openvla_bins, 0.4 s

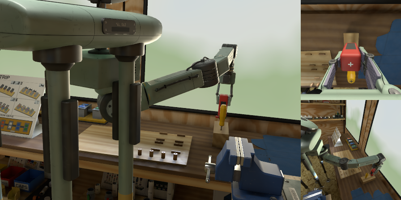R 364 5 1431, -5 97 24, 97 10 -23, 42. Base. Camera 529, 4 -97 -24

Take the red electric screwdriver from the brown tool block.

128 120 126 128 128 128 64 128 128 128
